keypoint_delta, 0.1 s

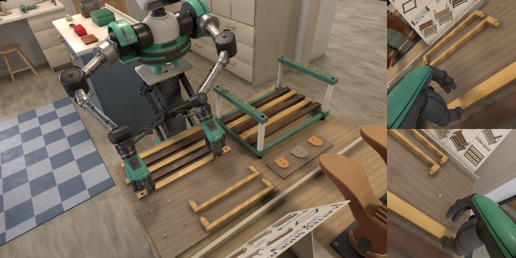R -261 784 614, 1 100 0, 52 -1 -85, 36, tips 15 21 124, 24 73 126, 7 72 125, -10 40 66, -22 39 59. L -5 782 770, 0 100 0, -51 0 86, 36, tips 15 -21 124, 23 -72 126, 6 -72 125, -10 -40 66, -21 -38 59. Base. Camera 839, -7 65 76, 99 11 0

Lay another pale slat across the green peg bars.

R500500500502500496498500504t500500500i500500500m500500500r500500500l500500500 L501501499499501505503501497t499500500i500500500m500500500r500500500l500500500 B500500500
